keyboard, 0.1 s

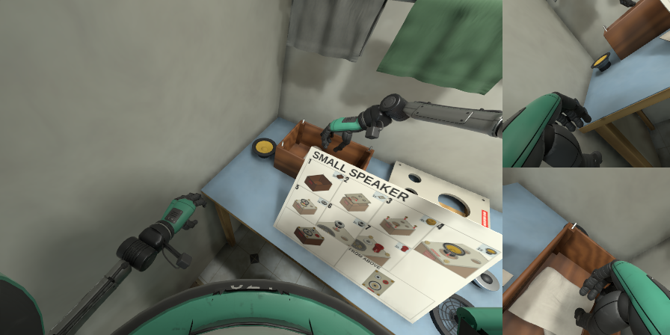R 286 487 474, 0 100 -1, -79 1 62, 20, tips 15 32 123, 21 66 125, 4 67 125, -12 66 122, -28 68 109. L -180 582 265, 15 91 38, -35 41 -84, 45, tips 15 -17 124, 21 -77 126, 4 -77 125, -12 -77 121, -27 -79 109. Base. Head 0 50. Camera 626, -1 79 62, 100 1 0

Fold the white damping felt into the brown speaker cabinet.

R> d1 f10 w1 x12 thumb 1 9 -3 index 0 -5 -2 middle 1 -3 -1 L> x1
